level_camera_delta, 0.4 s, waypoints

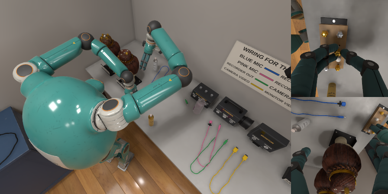R -17 667 719, -19 98 8, -38 0 -92, 122, tips 0 -70 145, 12 69 146, -12 70 146. L -123 879 565, 3 100 1, 74 -3 67, 5, tips 0 11 146, 12 -10 147, -12 -11 146. Base. Camera 948, -3 84 55, 100 4 0

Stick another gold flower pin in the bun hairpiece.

R500500500500500500501t500501500i500500500m500500500 L492351506500524501495t500496499i500503499m500502499 B500500500
